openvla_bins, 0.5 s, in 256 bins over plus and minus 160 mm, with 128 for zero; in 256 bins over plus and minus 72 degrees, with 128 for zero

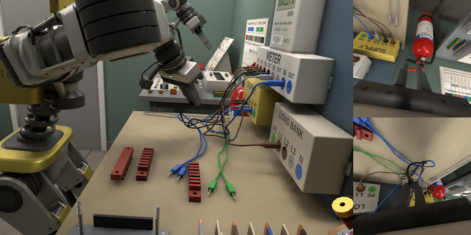R 48 -48 726, 43 65 63, -64 -27 72, 12. L 127 -284 1062, 61 76 23, 4 -32 95, 21. Base. Camera 334, 4 -95 -32

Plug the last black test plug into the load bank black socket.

146 161 51 126 176 145 0 128 128 128 128 128 128 48 128 128 128
